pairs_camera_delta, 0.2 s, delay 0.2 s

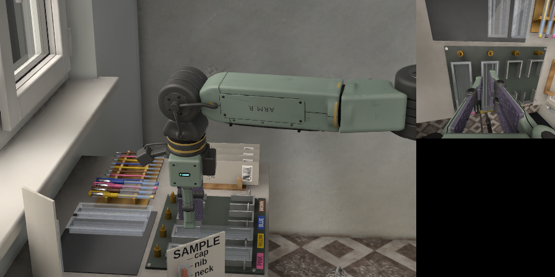R -31 136 1153, 2 84 54, 9 -54 83, 12. Base. Camera 633, 0 -92 -39

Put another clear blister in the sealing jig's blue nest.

position x=-106 y=-6 z=+15 rotation rx=-0.1 ry=+0.0 rz=+0.1
